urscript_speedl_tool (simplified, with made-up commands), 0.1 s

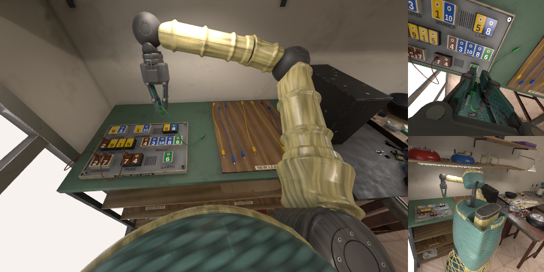R -162 297 443, 2 96 -28, 100 0 7, 11. Base. Head -22 46. Camera 529, 0 72 69, 100 0 0

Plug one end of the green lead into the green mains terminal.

speedl(in_tool([0.098, 0.057, 0.114, 0.02, -0.31, -0.01]), a=5)
rq_move(255)
set_base([0.000, 0.000, 0.00])
set_head([0.00, 0.00])
